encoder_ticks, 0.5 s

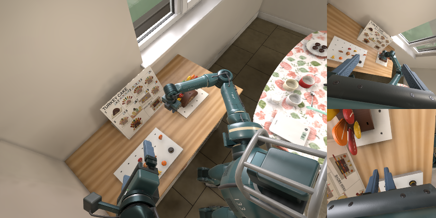R joints 90 85 -84 107 -88 96 -28, 380 -443 158, -1 0 -100, -77 64 1, 15. L joints 130 8 -55 44 -68 95 -144, 449 -24 651, 22 -74 -63, -51 -65 57, 110. Torso joints 377. Base. Camera 338 65 1114, 9 -47 -88, -100 -4 -8
3074,3015,1093,3262,1048,3143,1725,15,3523,2138,1424,2547,1279,3133,408,110,377,0,0,2048

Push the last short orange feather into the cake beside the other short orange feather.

3087,2775,1023,3228,1050,3079,1917,15,3524,2137,1424,2545,1280,3134,407,110,377,0,0,2048
